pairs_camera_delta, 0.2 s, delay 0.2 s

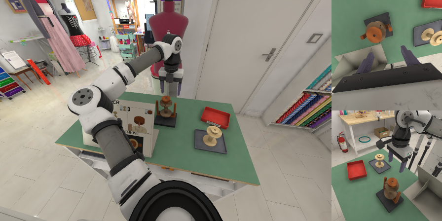R 26 -100 592, 1 73 68, 97 16 -18, 76. Camera 611, 0 -72 -69

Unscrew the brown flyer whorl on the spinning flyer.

position x=-25 y=-8 z=+46 rotation rx=+0.5 ry=+0.4 rz=+0.4
